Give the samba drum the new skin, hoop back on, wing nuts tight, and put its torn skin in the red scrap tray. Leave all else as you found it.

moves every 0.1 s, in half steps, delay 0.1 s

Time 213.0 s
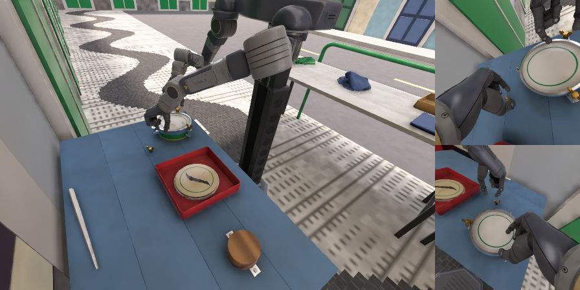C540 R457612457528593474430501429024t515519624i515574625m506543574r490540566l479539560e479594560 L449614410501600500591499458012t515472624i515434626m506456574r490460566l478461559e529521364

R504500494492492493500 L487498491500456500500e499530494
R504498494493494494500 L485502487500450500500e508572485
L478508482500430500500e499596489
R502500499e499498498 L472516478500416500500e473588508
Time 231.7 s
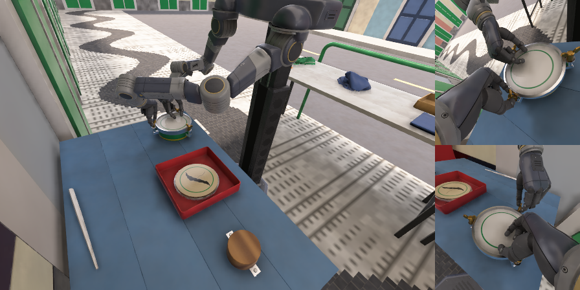C540 R457623453535589469435499424013t519527623i517565624m506543573r490541565l479540558e483595561 L434620430500600500482500402007t516469624i515438626m506456574r490460566l478461560e503563390

L504468498500490500500
L504474494500440500500t498499500e550516437
L502492495500408500500t499499500i500499500e577534424
L501500497500396500500i500498500e584538434
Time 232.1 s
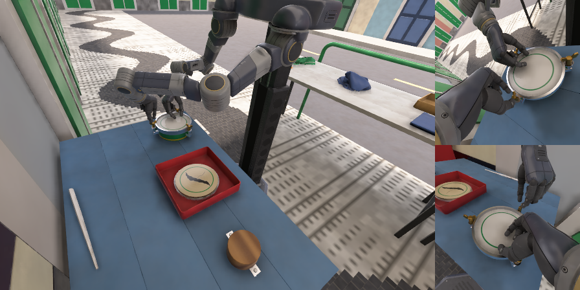C540 R457623453535589469435499424012t519527623i517566624m506543573r490541565l479540558e483596561 L435615430500600500500500400006t515469624i516440625m506456574r490460566l478461560e503561389

L502500499500398500500
L501498502501406502500
L501500502501414502500e542496467
L503500501502418499500
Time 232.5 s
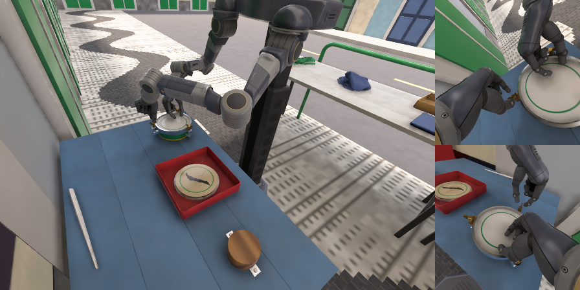C540 R457623453535589469435499424012t519527623i517566624m506543573r490541565l479540558e483595561 L435615430500600499561499421007t515469624i516438625m506456574r490460566l478461560e519568377

L502500499502418499500
L501500502500418500500
L500500500500416500500
L500500500500408500500e471522533
